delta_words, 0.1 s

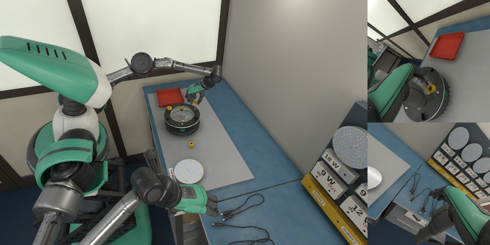R 14 588 287, 0 100 0, 96 0 27, 96, tips 15 -12 123, 21 106 124, 4 106 125, -13 107 122, -28 104 102. L 52 669 910, -1 100 1, 90 1 -43, 18, tips 14 -31 124, 24 -63 126, 6 -65 125, -10 -43 56, -22 -41 51. Base. Camera 1605, -1 67 74, 100 1 0

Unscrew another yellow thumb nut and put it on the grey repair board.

R up 1t500500500 L right 4 up 12 near 3 cw 5 close 15t501492498i499504499m500504499r500500500l500500500 B500500500
